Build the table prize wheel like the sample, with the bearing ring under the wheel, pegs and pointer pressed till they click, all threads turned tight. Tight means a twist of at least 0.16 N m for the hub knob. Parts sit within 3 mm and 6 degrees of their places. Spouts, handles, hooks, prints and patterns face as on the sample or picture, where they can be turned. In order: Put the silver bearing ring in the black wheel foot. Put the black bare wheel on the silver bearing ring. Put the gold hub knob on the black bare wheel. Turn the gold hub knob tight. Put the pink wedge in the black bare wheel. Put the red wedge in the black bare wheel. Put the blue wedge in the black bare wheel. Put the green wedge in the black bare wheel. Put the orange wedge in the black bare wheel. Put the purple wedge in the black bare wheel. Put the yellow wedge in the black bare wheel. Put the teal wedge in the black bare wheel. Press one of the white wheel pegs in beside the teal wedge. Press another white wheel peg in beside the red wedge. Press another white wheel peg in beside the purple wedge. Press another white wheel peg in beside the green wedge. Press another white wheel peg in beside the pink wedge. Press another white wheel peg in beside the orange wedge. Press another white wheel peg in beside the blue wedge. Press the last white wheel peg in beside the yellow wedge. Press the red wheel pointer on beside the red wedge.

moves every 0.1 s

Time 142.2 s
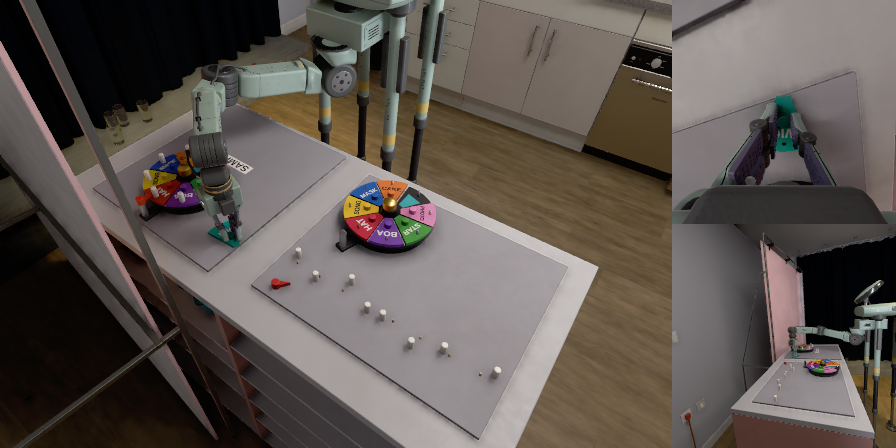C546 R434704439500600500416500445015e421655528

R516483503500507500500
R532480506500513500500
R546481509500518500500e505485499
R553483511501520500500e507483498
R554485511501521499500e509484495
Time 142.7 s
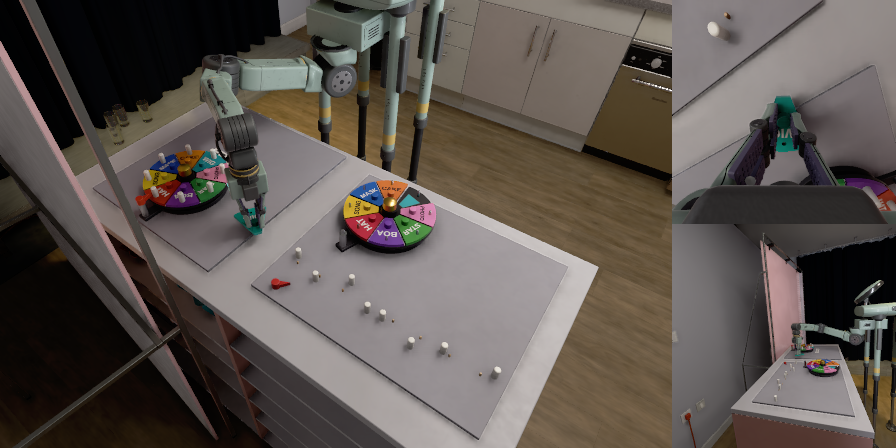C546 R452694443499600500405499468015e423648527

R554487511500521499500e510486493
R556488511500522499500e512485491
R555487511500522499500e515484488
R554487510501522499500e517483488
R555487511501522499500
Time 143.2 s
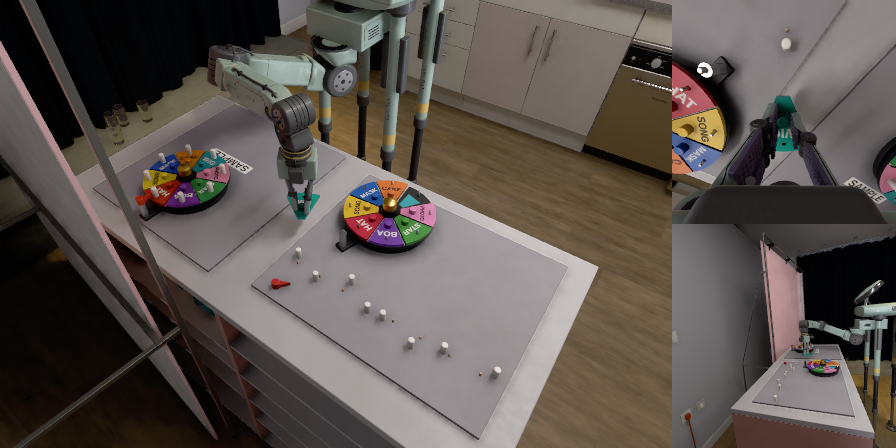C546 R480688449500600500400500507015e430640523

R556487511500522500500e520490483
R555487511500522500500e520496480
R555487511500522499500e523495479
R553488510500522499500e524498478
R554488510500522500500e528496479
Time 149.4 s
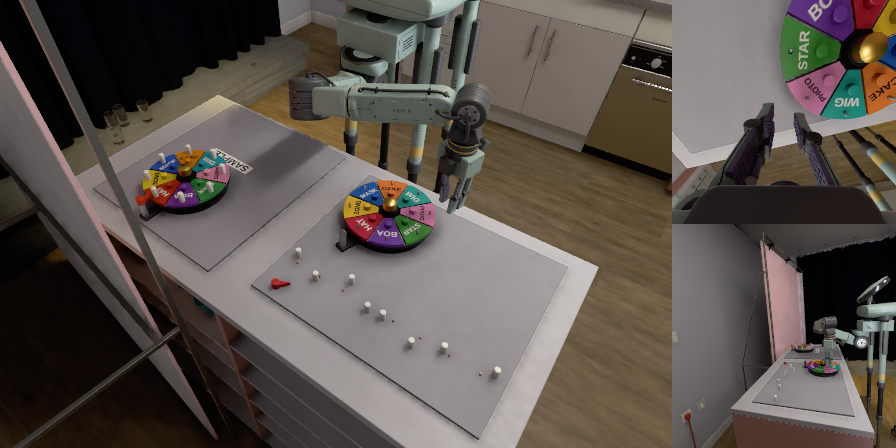C546 R566682443500600500440500580026e485638480

B501540500
B501541500
B501543500
B501544500
B502545500
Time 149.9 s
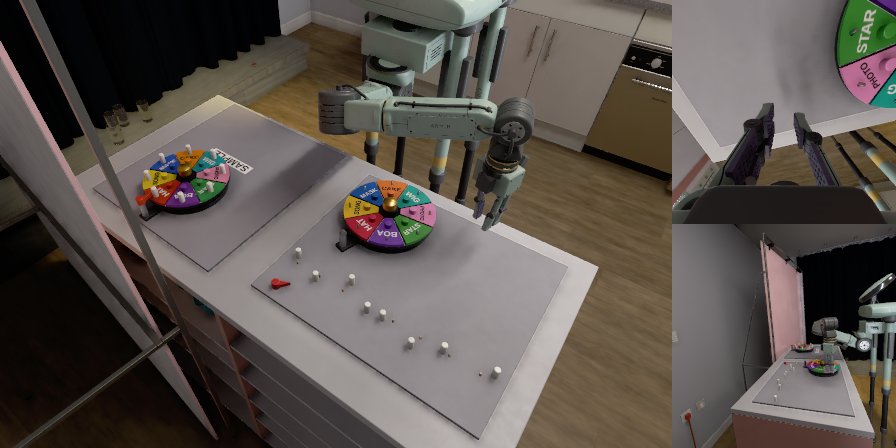C546 R584682429500600500440500580026e503638466

B502545500
R500500500 B501546500
B501547500
B501548500
B501547500
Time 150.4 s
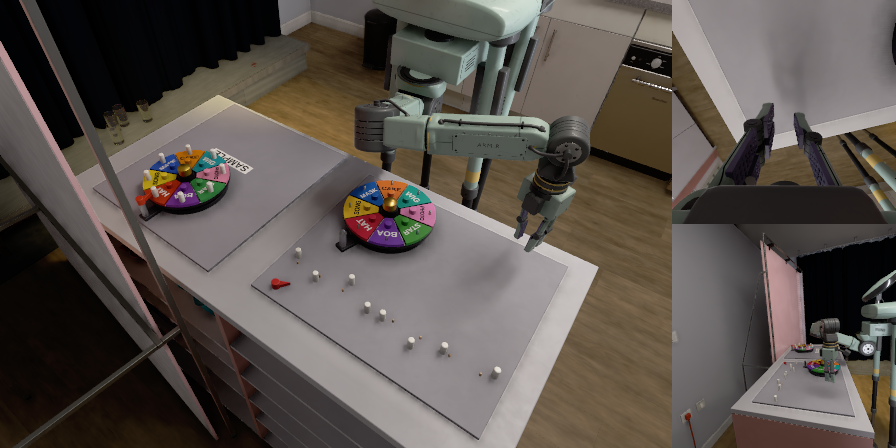C546 R603682414500600500440500580026e522638451

B501546500
B501546501
B501546501
B501546500
B502544500
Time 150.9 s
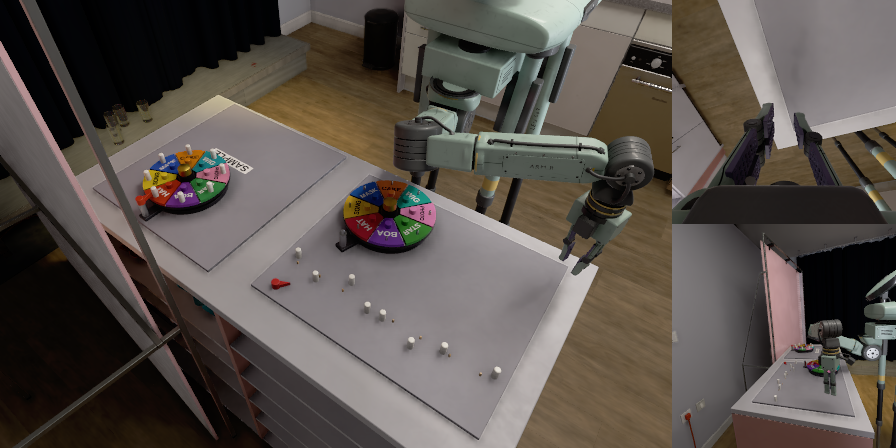C546 R622682399500600500440500580026e541638436

B502543500
B501541500
B501540500
B501539500
B501537500
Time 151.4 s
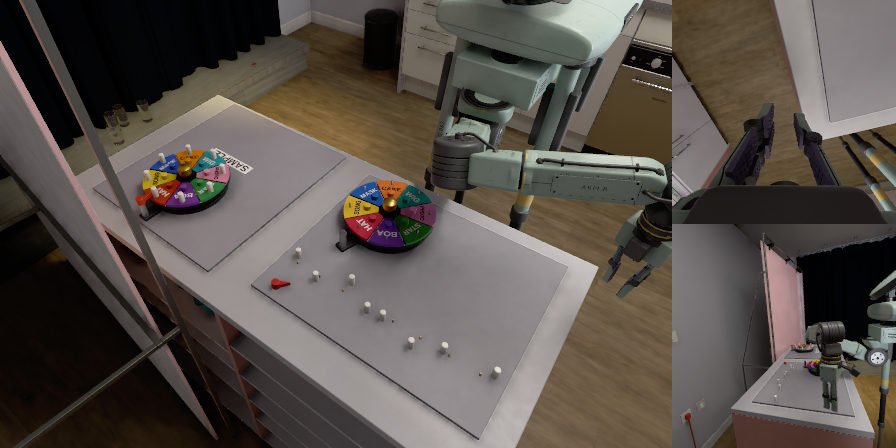C546 R639682385500600500440500580026e558638422

B501535500
B501532500
B501529500
B500527500
B500525500
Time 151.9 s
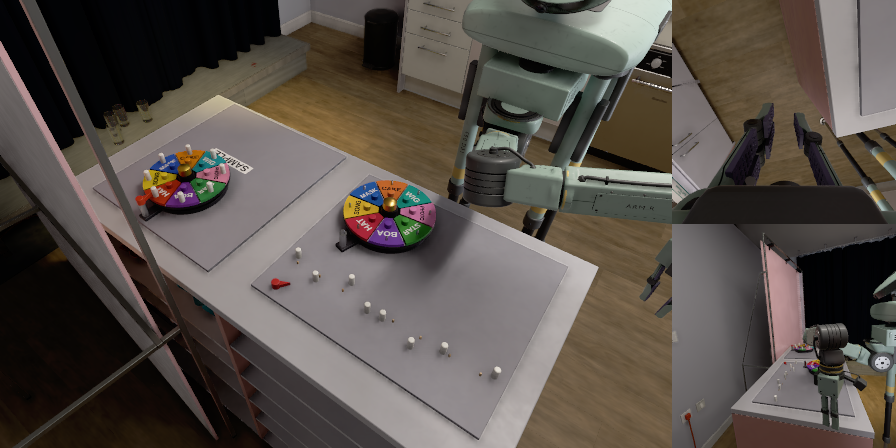C546 R652682375500600500440500580026e571638412

B501523500
B501519500
B501516500
B500514500
B500511501
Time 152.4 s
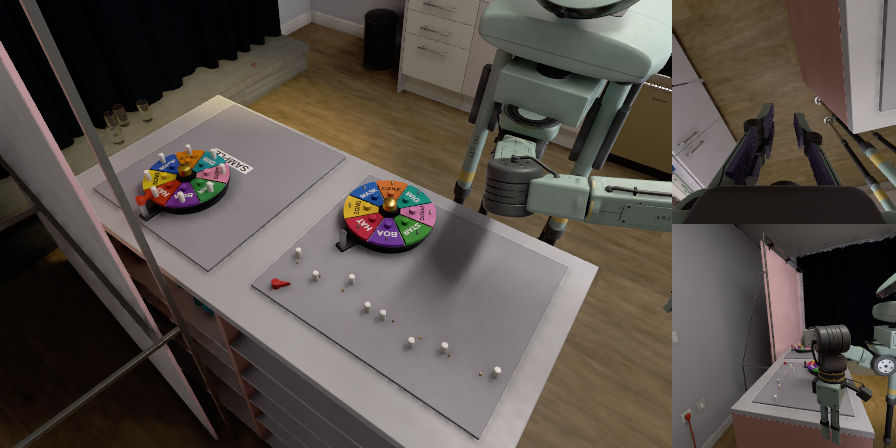C546 R660682369500600500440500580026e579638406

B500508500
B500504500
hold
hold
hold
hold
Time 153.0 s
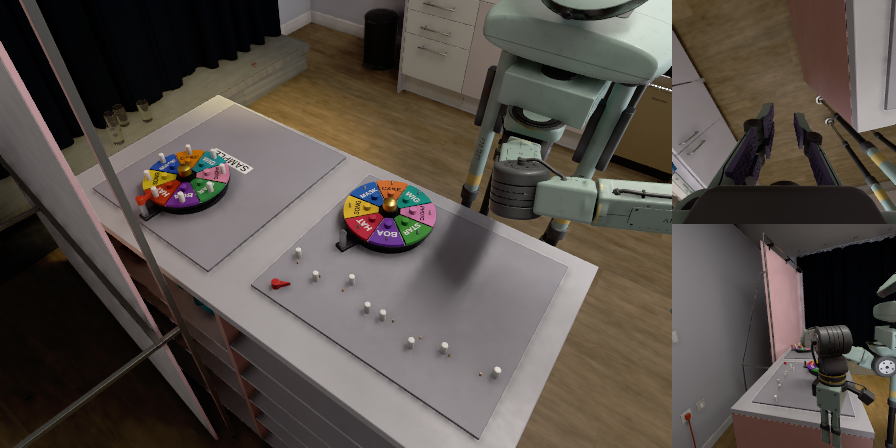C546 R662682368500600500440500580026e581638404

R488501498
R474502496
R459503493
R451504491
R446505490e466507519
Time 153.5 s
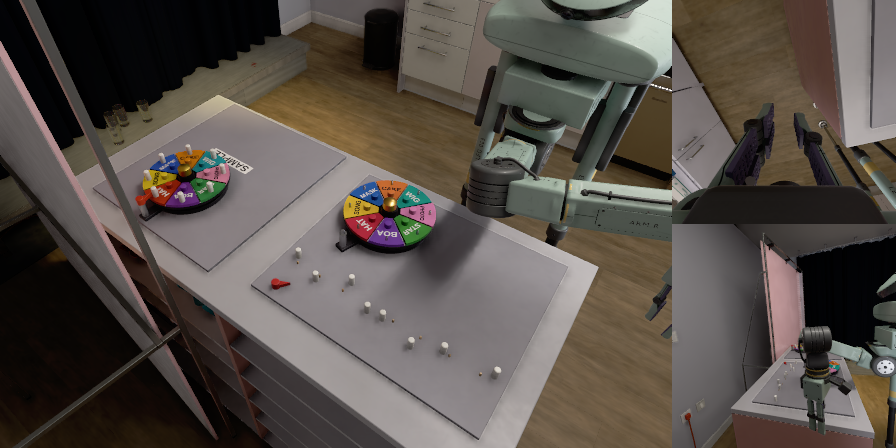C546 R647683365500600500440501580026e570641409

R443506490e467507521
R444506491e470508521
R446506491e473509520
R445506490e475507521
R444505490e477509520
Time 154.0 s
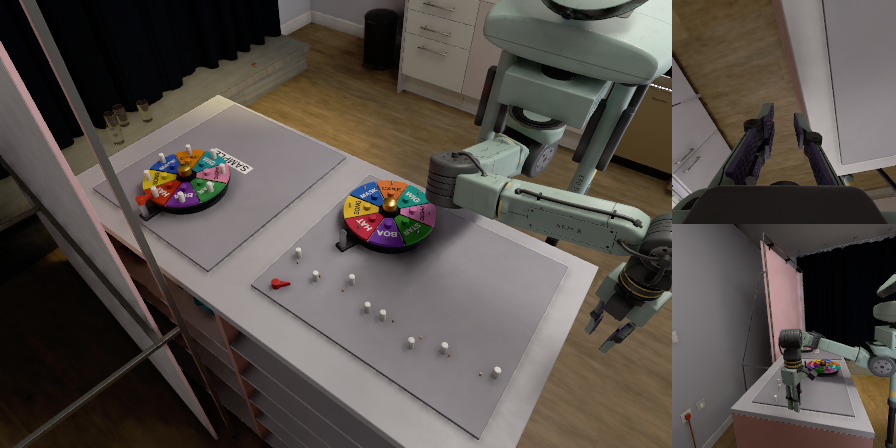C546 R618686359501600500440500580026e554646420

R443505490e479509520
R445506491e482508518
R445506491e484508517
R447506491500500501500e487508514
R453508491e490507511
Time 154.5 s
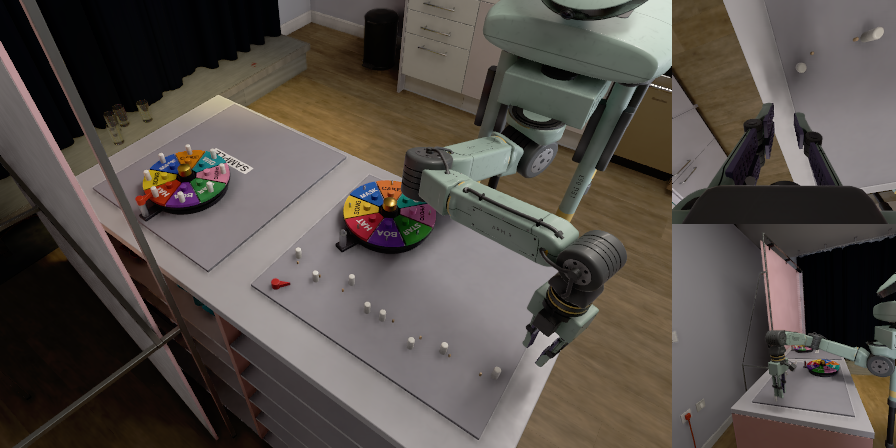C546 R589689354501600500440500580026e544651430

R459510492e492506509
R473512495
R484513497
R493509499
hold
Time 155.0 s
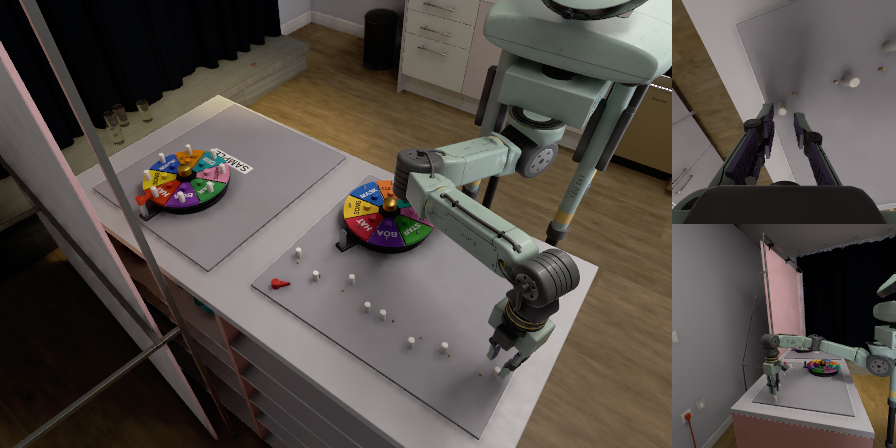C546 R575695351500600500440500580026e541654433

R500500500
hold
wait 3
R501506499
R501512498
R501517498
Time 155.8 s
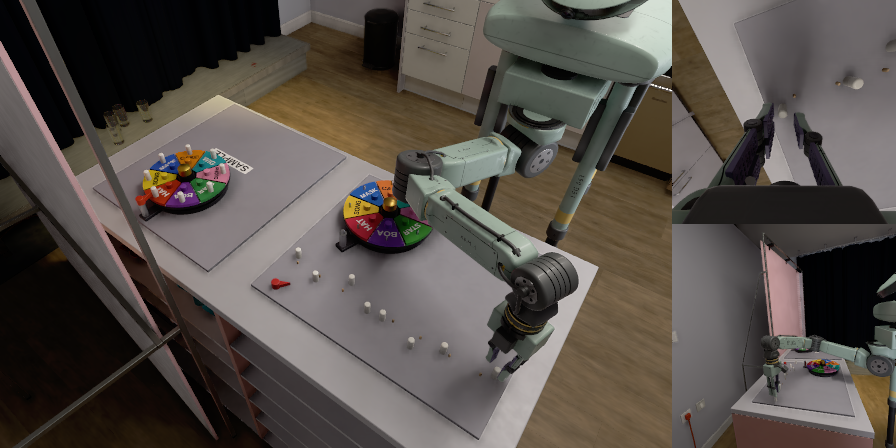C546 R575698351500600500440500580026e541656432

R500518499
R500515499
R500511500
hold
hold
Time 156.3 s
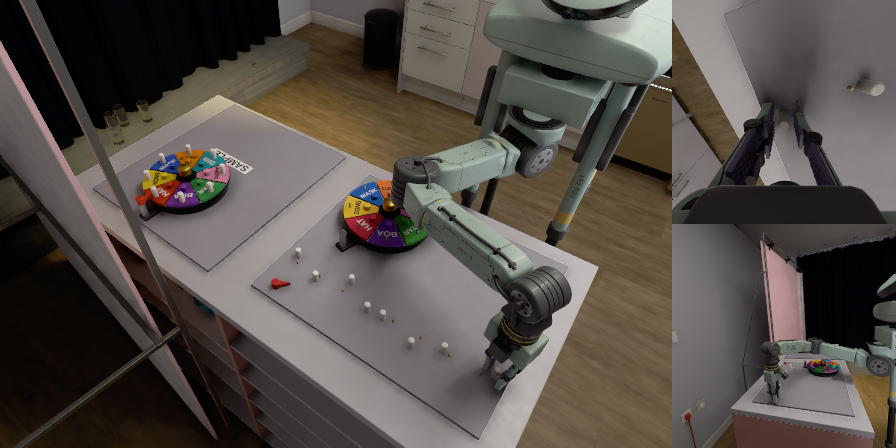C546 R575704351500600500440500580026e540659432

hold
R500500500500500500475
hold
hold
hold
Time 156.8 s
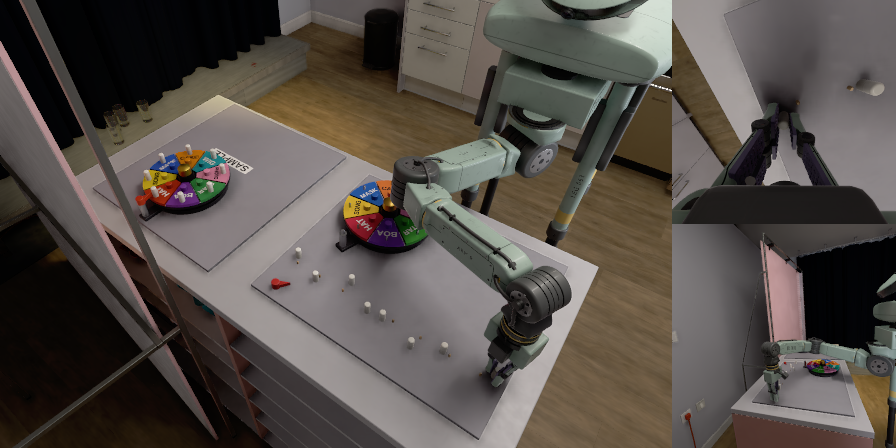C546 R575704351500600500440500580012e540659432

hold
hold
hold
hold
R499496504
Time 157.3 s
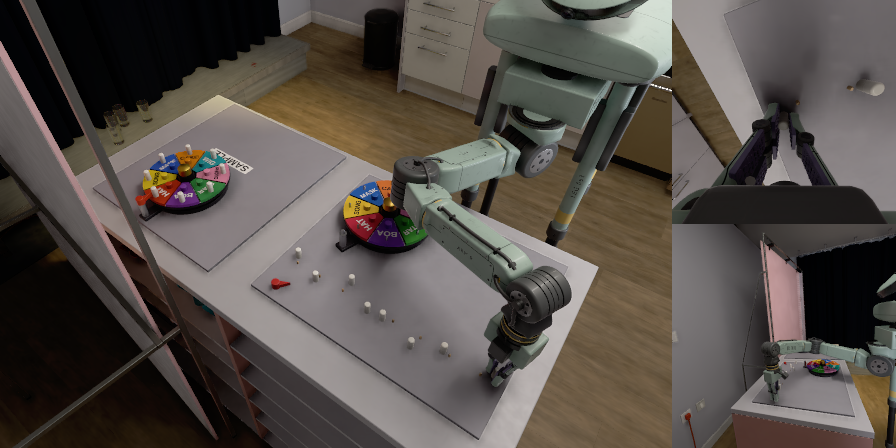C546 R575704351500600500440500580011e540659432

R497488511e496491510
R495483525e490488522
R492483540e485482537
R489487550e483480548
R489490555e484486551
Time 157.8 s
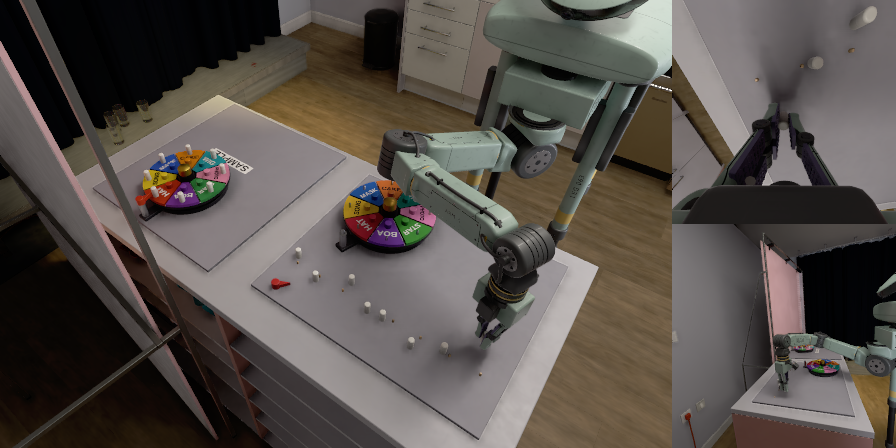C546 R571697369499600499440500580011e534652447

R489492557e485495552
R489493555e488499551
R489493556
R489493555e496493557
R488493556e502486562
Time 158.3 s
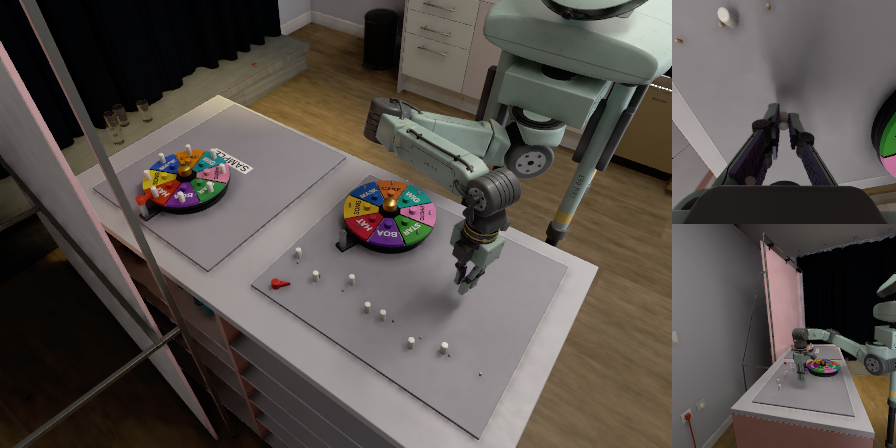C546 R565693398499600499440500580011e528650476

R489492556e505492561
R489493556e506505558
R489493555e513499560
R489493555e520493563
R489492556e524497563
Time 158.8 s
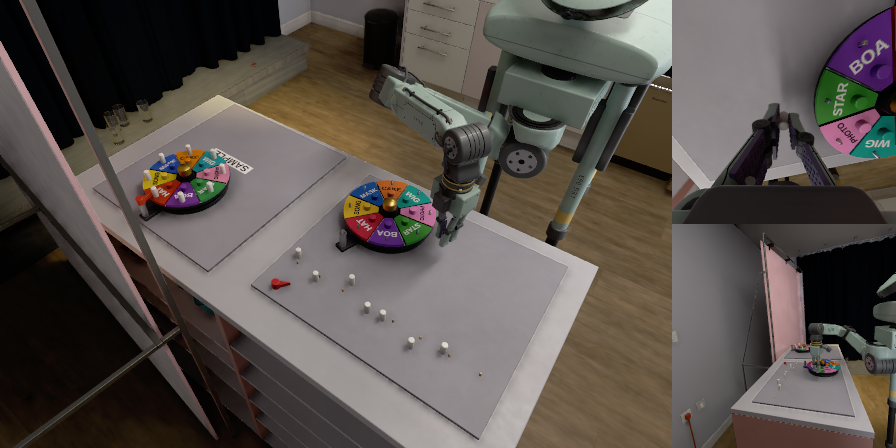C546 R559689427499600499440500580011e533648509

R489493555e531497562
R488493555e540492562
R489493557e545495560
R489493555e547499554
R489495553e549501547
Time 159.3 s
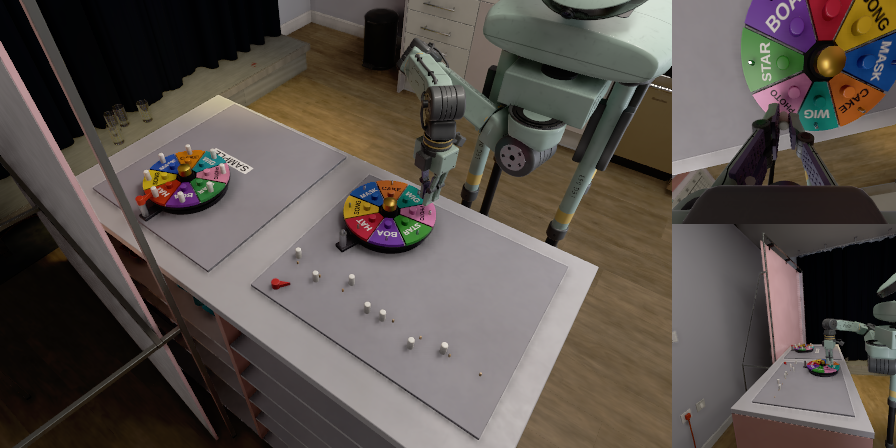C546 R552685456500600499440500580011e553647541

R490497547e549498539
R492502537e540499529
R495508523e527499517
R497509512e518495509
R499505505e513491504
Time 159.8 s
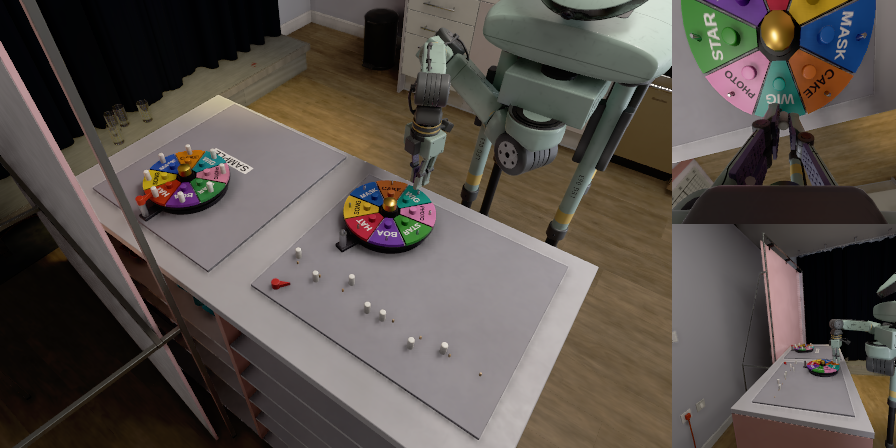C546 R549688470500600500440500580011e572646555

Re508491501
hold
hold
hold
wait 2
R501503499
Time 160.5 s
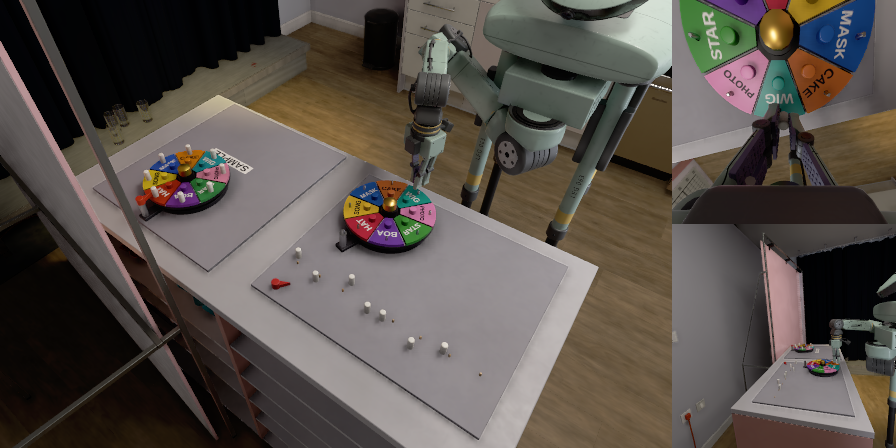C546 R549688470500600500440500580011e574644555

R503505498
R503506498
R503507498
R502508499
R501507500
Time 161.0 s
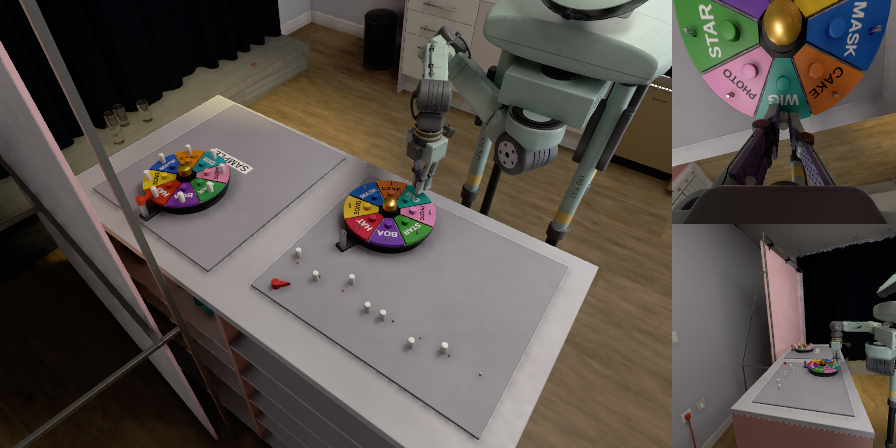C546 R551691469500600500440500580011e573645555

R500504500
hold
hold
R499506500
R500510500
R500513500
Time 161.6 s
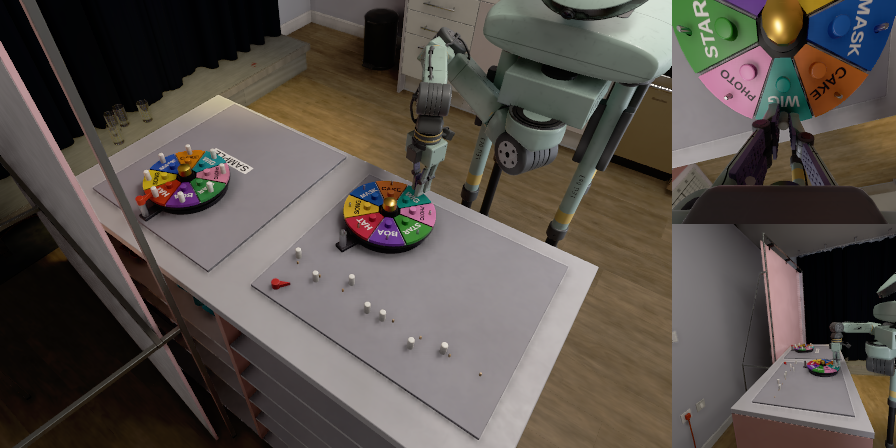C546 R551693469500600500440500580011e573646556

R500514500
R500512500
R500512500
hold
R500512500
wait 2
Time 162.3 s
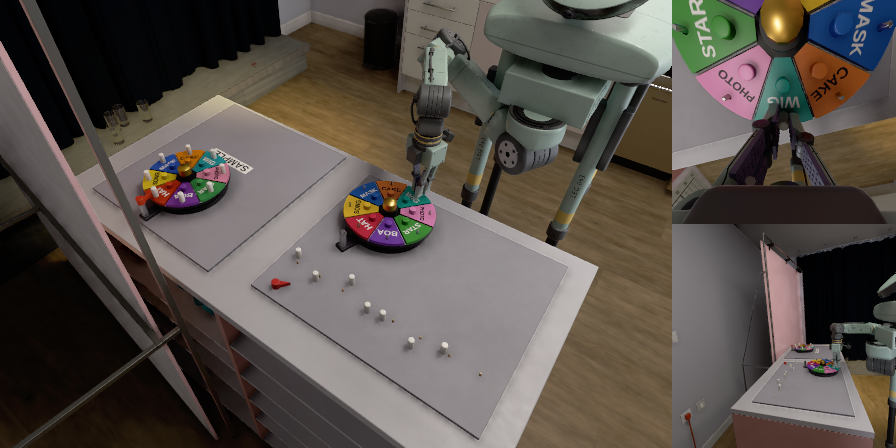C546 R551694469499600500440500580011e573647556

R500503499e500497499
R501495498e500494498
R501494498e500495498
hold
hold
hold
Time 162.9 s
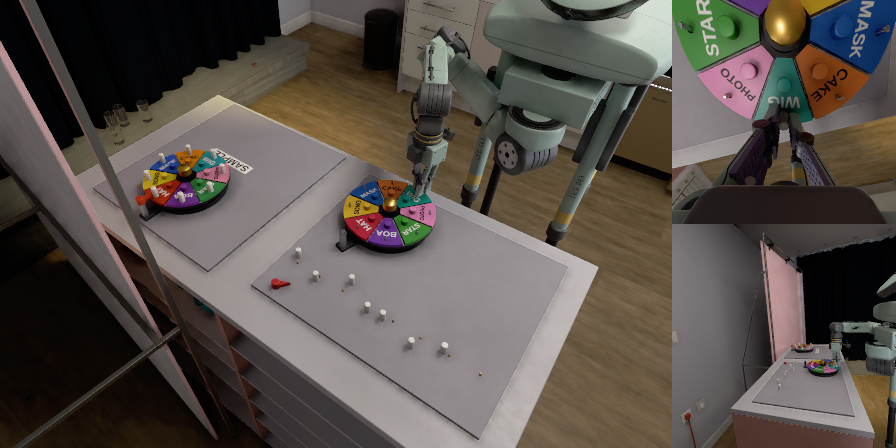C546 R551693468500600500440500580011e573645555

R500499501500500500513
hold
hold
hold
hold
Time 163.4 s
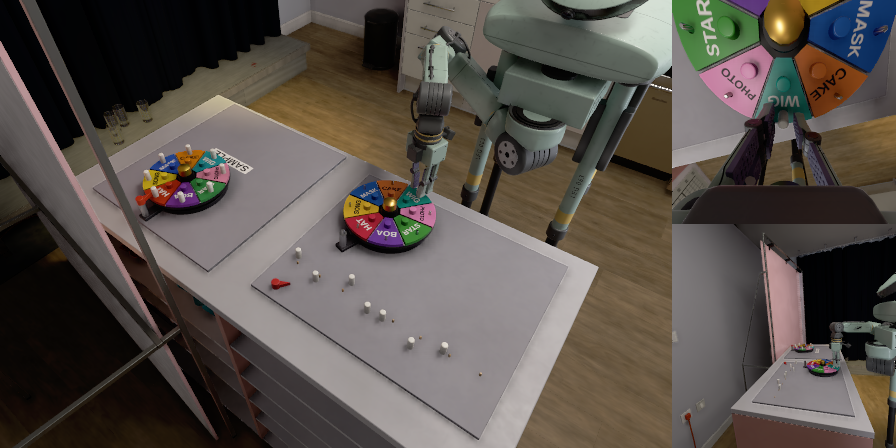C546 R551692469500600500440500580024e573645555

hold
R500494499
R499484497500501500500
R494477487500506500500
R487477473500512500500e476478475
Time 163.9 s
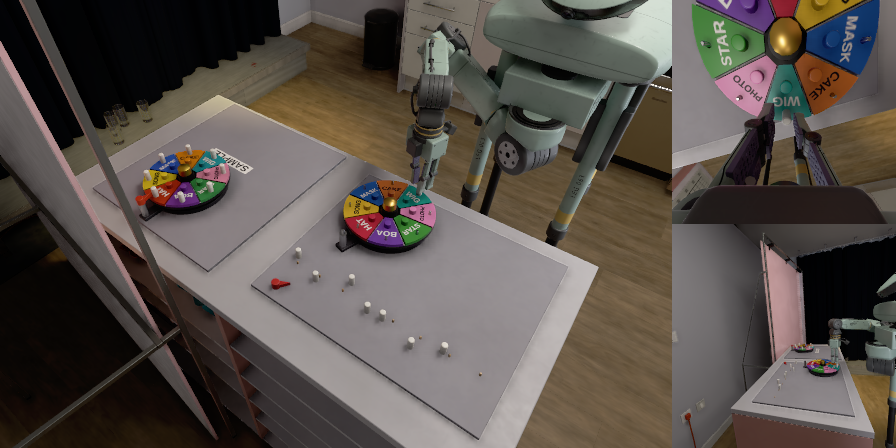C546 R549685465500600500445500583024e571642553

R481483460500517500500e457488464
R479493453500520500500e452494458
R478502451500521500500e455498456
R478506452500521500500e462498456
R477507451499521501500e464503455
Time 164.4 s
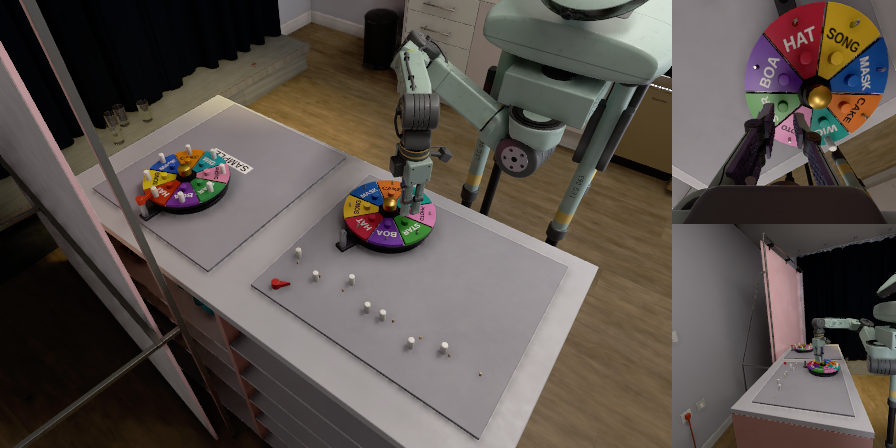C546 R538684440501600501479499598024e549637531

R477507451499521501500e468504455
R478507452499520501500
R477507452499521501500e477503454
R477507452499521501500e477509453
R477508451499521501500
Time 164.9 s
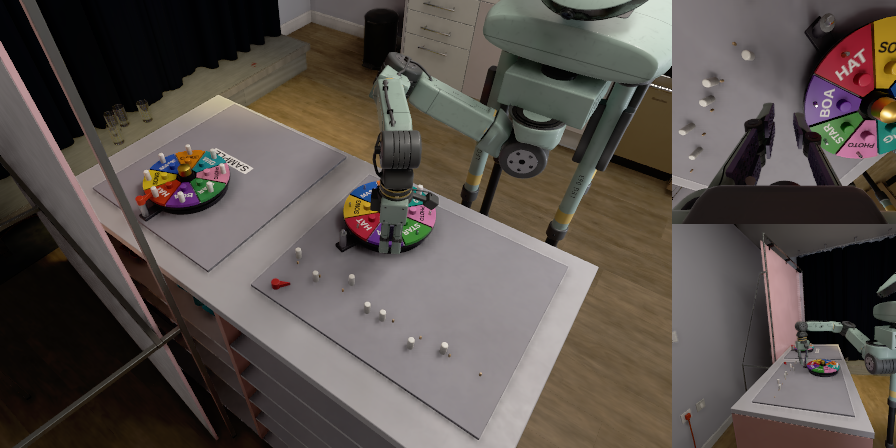C546 R527687414501600501516499599024e535639506

R477508452500521501500
R477508452500521501500
R478509455499519501500e495500456
R481510461499517501500e497502463
R486511471499513501500e498504473
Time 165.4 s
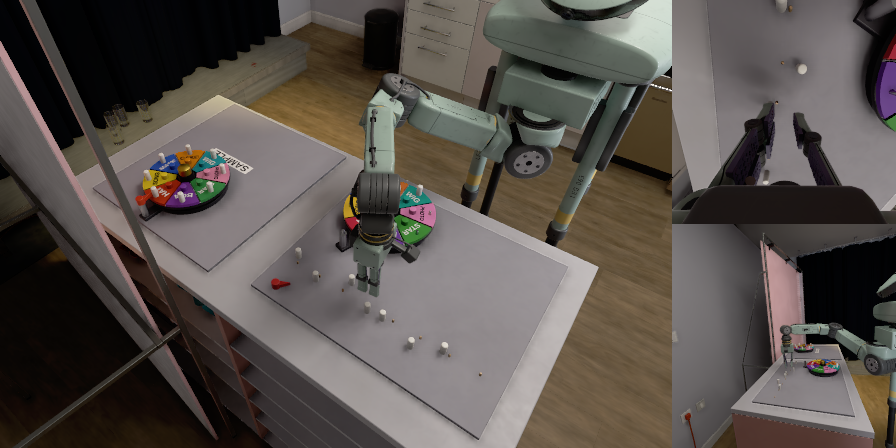C546 R517691391501600501548499587024e531640481

R491514482499508501500
R495512492499504501500
R497506497
hold
hold
hold
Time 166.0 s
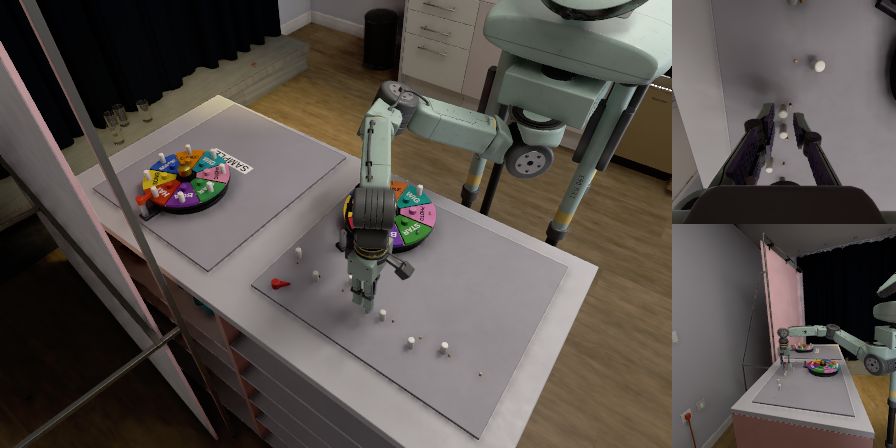C546 R515695388500600500553500585024e531642476

hold
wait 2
R501506499
R501512499
R501517499
R501519499
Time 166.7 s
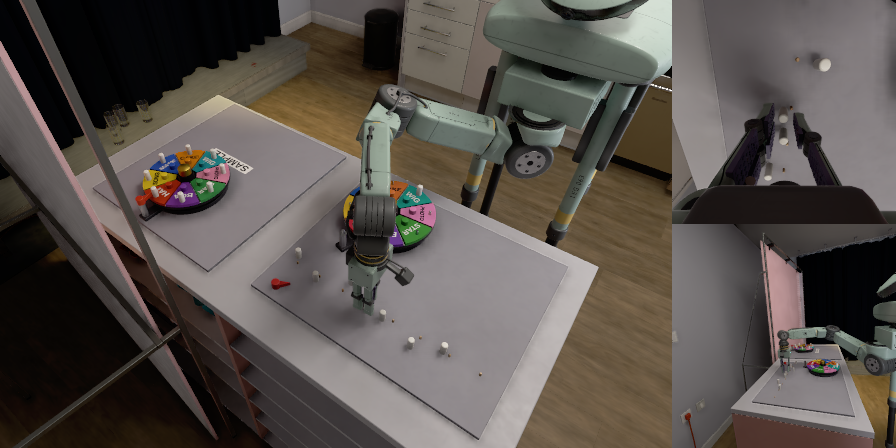C546 R515701387500600500553500585024e530644477

R500515500
R500510500
R500505500
hold
hold
R500499500500500500476
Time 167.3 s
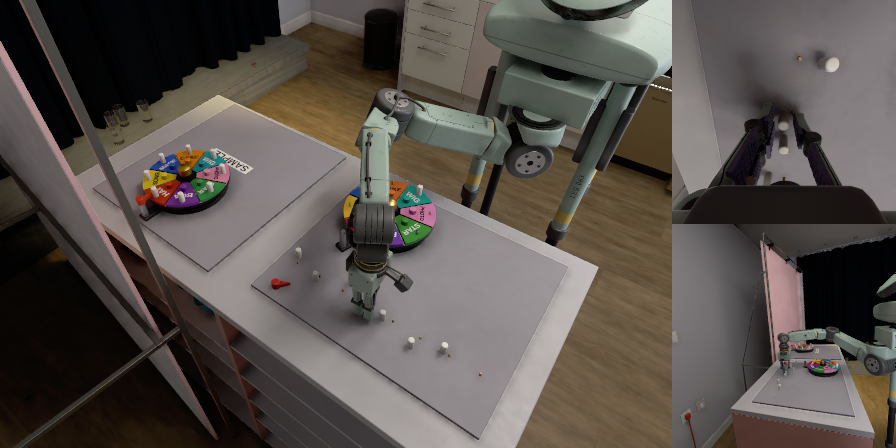C546 R515704387500600500553500585024e529646477

hold
hold
hold
hold
hold
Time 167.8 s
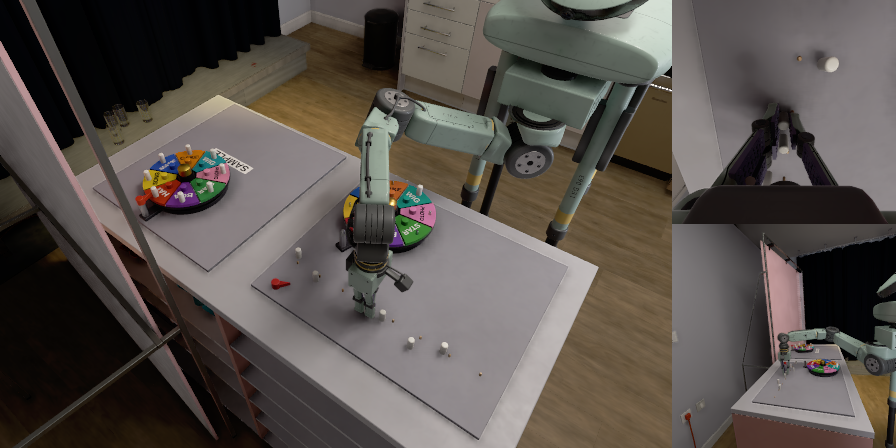C546 R515704387500600500553500585012e529646477

hold
hold
R500495502e502494503
R499486505
R499478514
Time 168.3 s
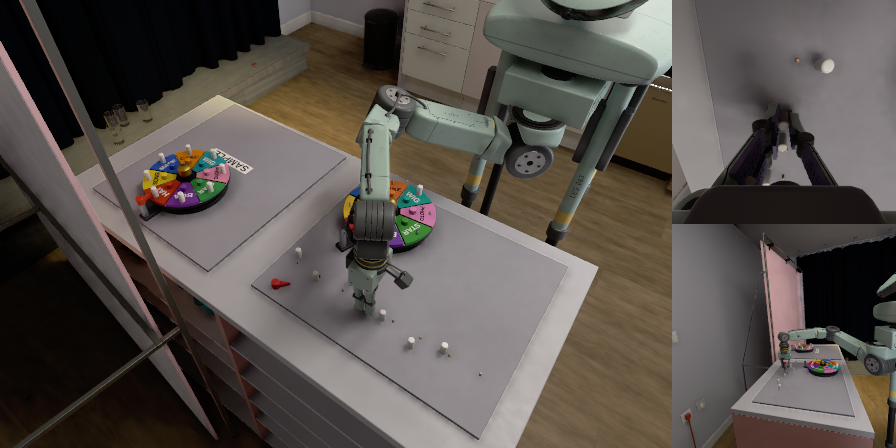C546 R515702388500600500553500585011e530644477

R498475528
R497476541
R497480548500500499500e509488543
R497485550
R497488551
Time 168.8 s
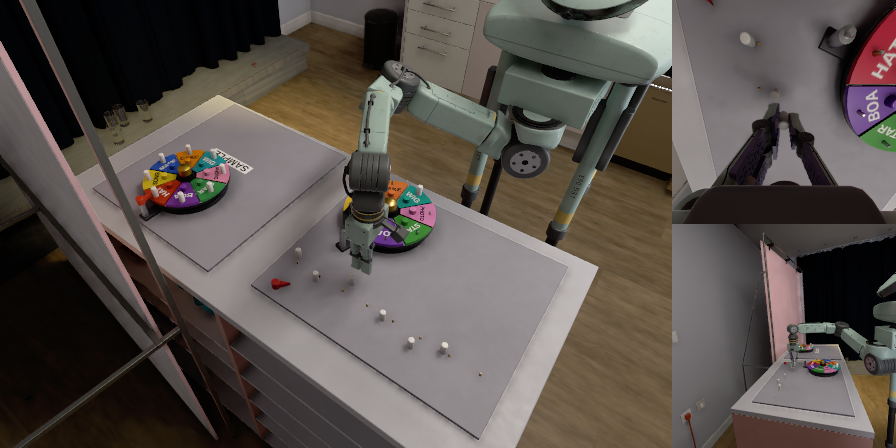C546 R514690409500600499553501585011e533639497

R496489550
R496490551
R497491548e517498539
R498495540e516498532
R498500531
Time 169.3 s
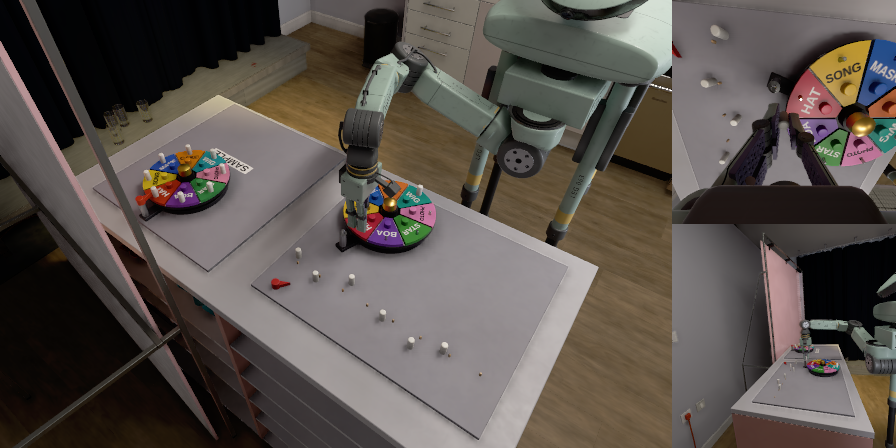C546 R512686433500600499553501585011e541638518

R498507521
R499508511
R500505504
R500501501
hold
hold
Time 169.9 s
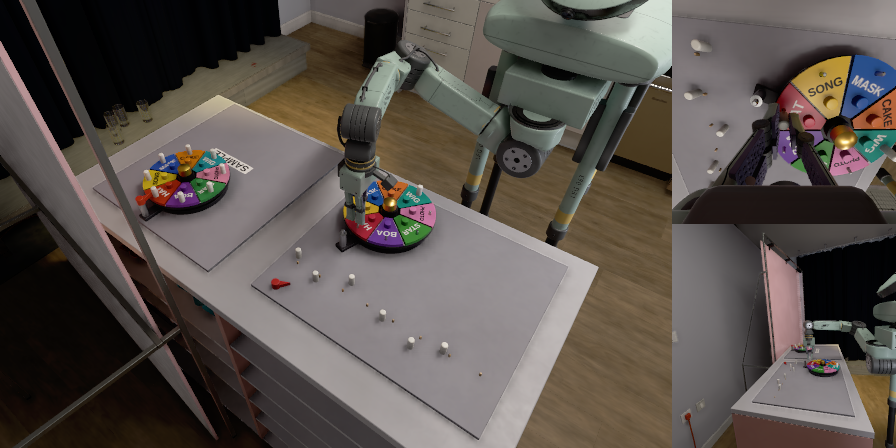C546 R511688439500600500553500585011e543640523

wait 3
R500502500
R500504500
R501506500
R501507500
R500507500
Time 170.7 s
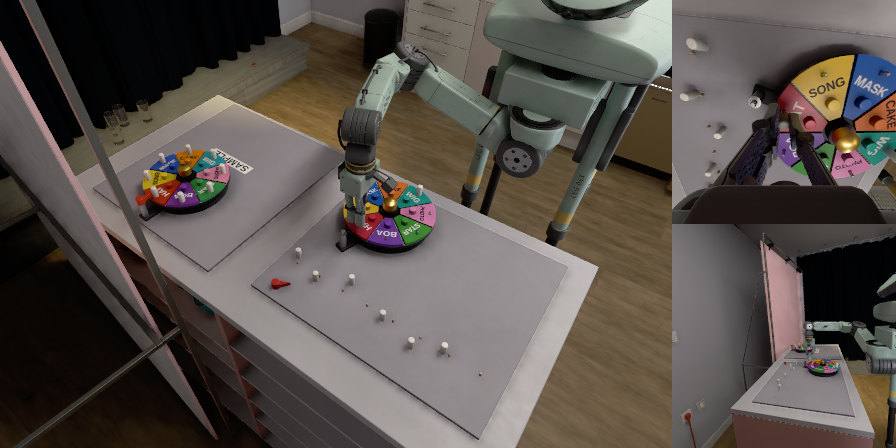C546 R511690439500600500553500585011e542641523

R500507500
hold
hold
hold
R500506500
